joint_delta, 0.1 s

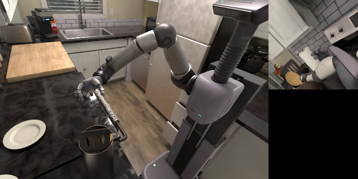R joints 147 3 -30 104 -67 84 136, 555 -180 295, 19 98 -1, 98 -19 0, 58, tips 12 4 105, 20 74 106, 5 74 105, -8 34 55. Torso joints 821. Camera 661 198 599, -49 -64 -59, -83 56 8

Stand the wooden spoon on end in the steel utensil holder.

done
